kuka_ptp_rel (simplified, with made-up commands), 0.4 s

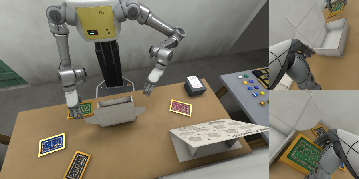R joints 21 13 -23 119 2 -99 30, 592 -162 129, 2 -1 -100, 100 4 2, 92, tips 10 -1 134, 25 107 135, 7 108 135, -11 108 131. L joints 8 63 -15 135 59 -63 9, 509 300 163, 6 -5 -100, -76 65 -8, 104, tips 9 10 133, 25 -112 135, 6 -113 135, -12 -113 132. Torso joints 833. Base. Camera 983 130 877, -55 8 -83, 14 99 0

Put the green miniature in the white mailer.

R: PTP_REL {A1 6.95, A2 -0.32, A3 -14.27, A4 -4.25, A5 -0.43, A6 -0.66, A7 13.59}
R: GRIP(77.6)
L: PTP_REL {A1 -0.12, A2 -0.07, A3 -0.05, A4 -0.06, A5 -0.11, A6 0.11, A7 -0.10}
SET_torso({t1 1.2})
